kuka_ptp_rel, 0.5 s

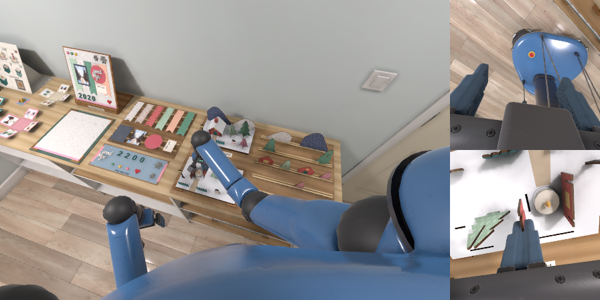R joints -24 22 73 0 -95 55, 526 -18 96, -1 0 -100, 53 85 0, 2. L joints 4 -20 132 0 -112 -4, 299 232 156, 0 -1 -100, 0 -100 1, 94. Torso joints 786. Base. Camera 98 -15 898, 53 -12 -84, -22 -98 0

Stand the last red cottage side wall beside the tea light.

R: PTP_REL {A1 -0.74, A2 0.36, A3 -2.70, A4 -0.08, A5 2.11, A6 -0.92}
R: GRIP(0.0)
L: PTP_REL {A1 0.16, A2 -0.04, A3 0.02, A4 0.03, A5 0.03, A6 -0.14}
